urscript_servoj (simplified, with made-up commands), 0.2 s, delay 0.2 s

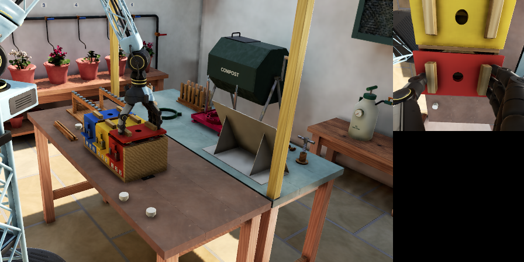R joints 31 38 -22 122 31 25 -40, 409 -413 205, -1 0 -100, 80 -60 0, 134, tips 0 -81 176, 30 77 178, 0 77 178, -30 76 178. Torso joints 618. Base. Camera -967 -969 832, 90 20 -40, 25 -97 7
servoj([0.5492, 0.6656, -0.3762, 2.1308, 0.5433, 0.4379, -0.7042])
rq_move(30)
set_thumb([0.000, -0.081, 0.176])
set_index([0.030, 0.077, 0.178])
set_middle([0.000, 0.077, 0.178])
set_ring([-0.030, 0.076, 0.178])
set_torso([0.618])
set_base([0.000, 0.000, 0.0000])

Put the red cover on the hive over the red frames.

servoj([0.5577, 0.6813, -0.3602, 2.1303, 0.5534, 0.4204, -0.7092])
rq_move(55)
set_thumb([0.000, -0.048, 0.179])
set_index([0.030, 0.059, 0.180])
set_middle([0.000, 0.058, 0.180])
set_ring([-0.030, 0.059, 0.180])
set_base([0.000, 0.000, -0.0001])
